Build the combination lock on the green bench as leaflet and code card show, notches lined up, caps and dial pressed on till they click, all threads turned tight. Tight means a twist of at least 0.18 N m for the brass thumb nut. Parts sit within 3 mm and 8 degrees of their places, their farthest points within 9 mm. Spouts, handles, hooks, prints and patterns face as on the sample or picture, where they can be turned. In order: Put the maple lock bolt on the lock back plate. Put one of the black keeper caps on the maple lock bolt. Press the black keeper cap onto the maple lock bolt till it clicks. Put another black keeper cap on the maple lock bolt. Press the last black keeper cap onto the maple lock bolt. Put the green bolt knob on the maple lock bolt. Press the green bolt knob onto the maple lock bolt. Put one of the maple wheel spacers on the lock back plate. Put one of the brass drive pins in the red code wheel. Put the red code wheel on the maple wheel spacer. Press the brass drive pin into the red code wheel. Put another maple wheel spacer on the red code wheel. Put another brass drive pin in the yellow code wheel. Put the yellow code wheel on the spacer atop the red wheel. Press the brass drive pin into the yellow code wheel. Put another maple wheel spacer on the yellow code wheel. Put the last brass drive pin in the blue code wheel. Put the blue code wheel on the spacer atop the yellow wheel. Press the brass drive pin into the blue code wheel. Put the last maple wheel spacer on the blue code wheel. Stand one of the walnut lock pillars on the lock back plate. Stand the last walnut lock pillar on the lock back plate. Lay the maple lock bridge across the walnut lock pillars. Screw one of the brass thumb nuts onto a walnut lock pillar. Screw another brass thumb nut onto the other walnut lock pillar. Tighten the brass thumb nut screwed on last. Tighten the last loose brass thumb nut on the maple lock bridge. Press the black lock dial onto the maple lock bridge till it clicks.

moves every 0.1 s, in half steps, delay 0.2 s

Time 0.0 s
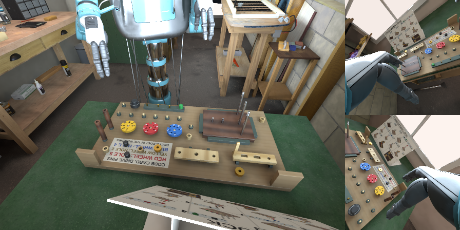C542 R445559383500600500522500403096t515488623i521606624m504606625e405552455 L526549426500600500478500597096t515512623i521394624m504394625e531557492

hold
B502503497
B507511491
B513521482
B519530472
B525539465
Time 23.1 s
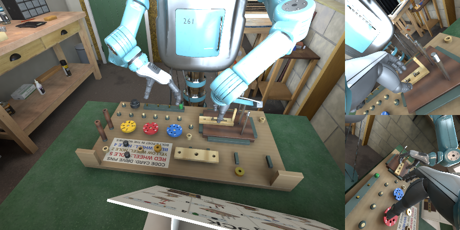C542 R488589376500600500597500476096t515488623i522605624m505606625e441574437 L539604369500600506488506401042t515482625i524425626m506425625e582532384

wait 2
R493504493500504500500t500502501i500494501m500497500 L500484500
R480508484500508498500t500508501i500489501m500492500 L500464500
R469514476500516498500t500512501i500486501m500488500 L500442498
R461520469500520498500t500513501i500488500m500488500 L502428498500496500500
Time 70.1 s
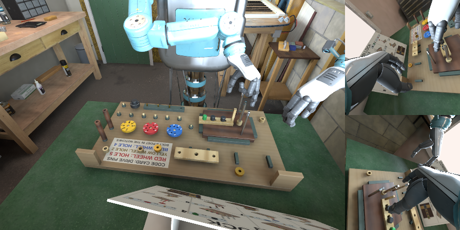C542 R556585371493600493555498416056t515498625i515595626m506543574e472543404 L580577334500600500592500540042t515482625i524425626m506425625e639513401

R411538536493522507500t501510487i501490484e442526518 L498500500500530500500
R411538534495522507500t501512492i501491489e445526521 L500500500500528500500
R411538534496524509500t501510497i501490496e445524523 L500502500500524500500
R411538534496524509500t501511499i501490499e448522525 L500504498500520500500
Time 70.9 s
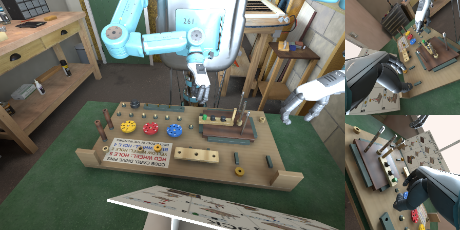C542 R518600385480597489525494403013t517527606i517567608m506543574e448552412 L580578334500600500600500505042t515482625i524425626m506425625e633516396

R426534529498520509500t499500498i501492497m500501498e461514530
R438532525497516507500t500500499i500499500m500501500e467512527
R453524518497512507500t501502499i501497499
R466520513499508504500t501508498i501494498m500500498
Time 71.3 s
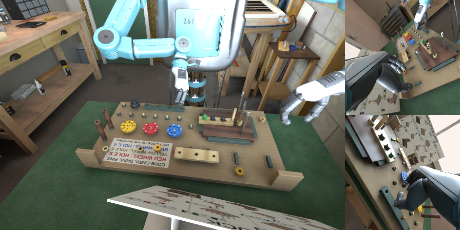C542 R500608392473596490510493401009t517529606i518562607m506543574e438555419 L580578334500600500600500503042t515482625i524425626m506425625e632516395

R481514506500506502500t500500501i500501501m500500501
R494510501t500500501i499504501
R500506500
hold
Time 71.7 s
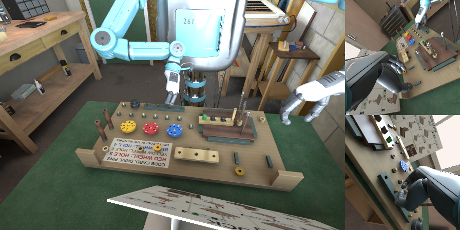C542 R492612395470595491503491400002t518534605i519557606m506544572e433557423 L580578334500600500600500503042t515482625i524425626m506425625e632516395

R500502500
hold
hold
hold
R500508502
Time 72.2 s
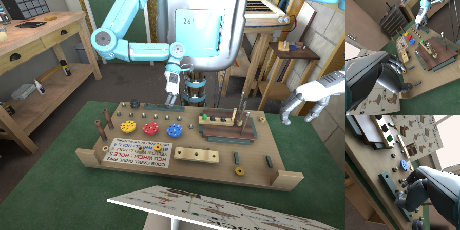C542 R492613395470595491503492400007t518532606i518563607m506544574e434557423 L580578334500600500600500503042t515482625i524425626m506425625e632516395

R500518502
R502520502
R502514500
R500508500
hold
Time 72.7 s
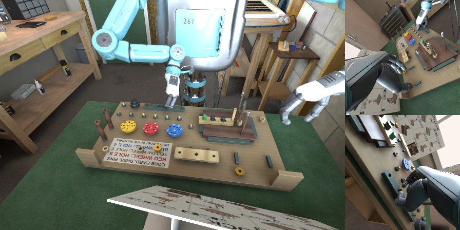C542 R492616396469595491503492400007t518532606i518563607m506544574e434559424 L580578334500600500600500503042t515482625i524425626m506425625e632516395

hold
R500502500t500504501i500495501
hold
Ri501495500
Rt500502500i500496499
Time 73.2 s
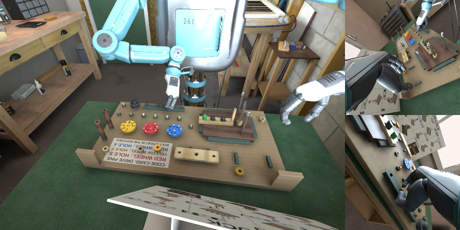C542 R492617396470595491503492400006t518532606i518562608m506544574e434559424 L580578334500600500600500503042t515482625i524425626m506425625e632516395

Ri500497500
R500502500498500502500t500501500
Rt500498500
Rt501500499i501497499m500500498
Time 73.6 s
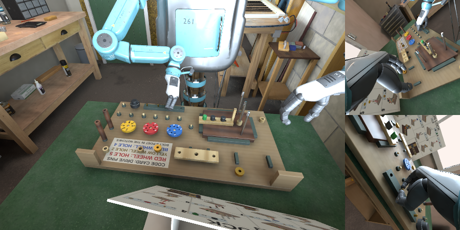C542 R493617396470595491503492400000t517536606i518557608m506544574e434559424 L580578334500600500600500503042t515482625i524425626m506425625e632516395

Rt501501499m500500497
Rm500500497
Rt500502500i500498499m500500497
Rm500500497
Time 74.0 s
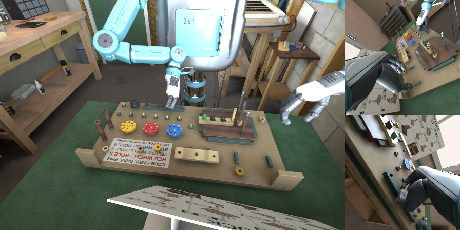C542 R492617396469595490503491400000t518536605i519555607m506544573e435559424 L580578334500600500600500503042t515482625i524425626m506425625e632516395

R500498500m500500497
R500494500i500497499m500500497
R500490498i500498500
R500488500
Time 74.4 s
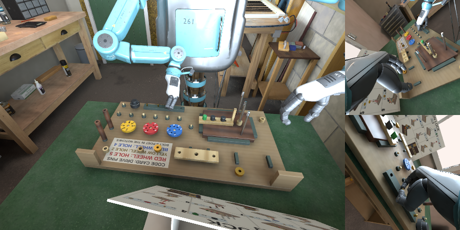C542 R493617396469595491503491400000t518537606i519554607m507544569e435559424 L580578334500600500600500503042t515482625i524425626m506425625e632516395

R500484498
R499482496m500500501
R495480487500498500500i500499499e492480491
R489478474500496500500t500501499m500500502e484472489
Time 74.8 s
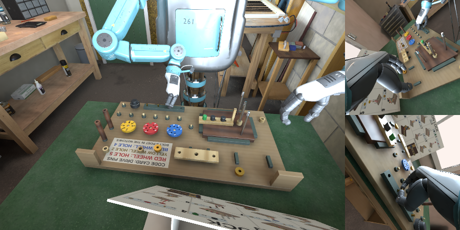C542 R492615396469595491503491400000t518536606i519554608m507544567e434558424 L580578334500600500600500503042t515482625i524425626m506425625e632516395

R481480457500492500500e474466493
R474486440500490500500i500499500m500500502e469464496
R469492427500488500500t500501500e467462498
R466500419500488500500i500498499e469464500
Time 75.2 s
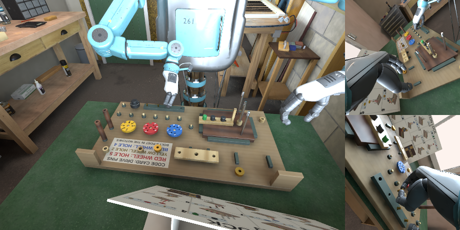C542 R490610390469595490506491401000t518536606i519554608m507544569e431553422 L580578334500600500600500503042t515482625i524425626m506425625e632516395

R466506421500488500500e475468499
R470508431500488498500m500500499
R477510445500490498500
R484510460500494500500i500499500m499500500
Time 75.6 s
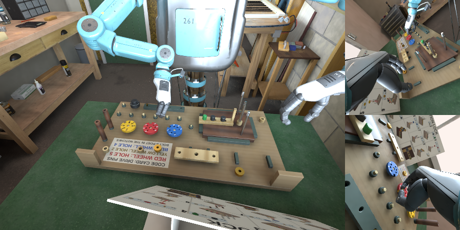C542 R484610376470594488514491401000t517536606i519554608m507544570e425546422 L580578334500600500600500503042t515482625i524425626m506425625e632516395

R489510476500496500500m500500501
R496508489
R500506498m500500502
R500506502
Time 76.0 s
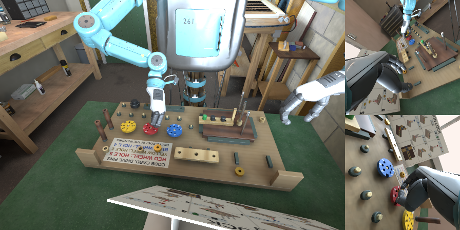C542 R480612365471595486520492402000t517536606i519554608m506544570e424544422 L580578334500600500600500503042t515482625i524425626m506425625e632516395

Rt500501500
Rm500500501
hold
hold
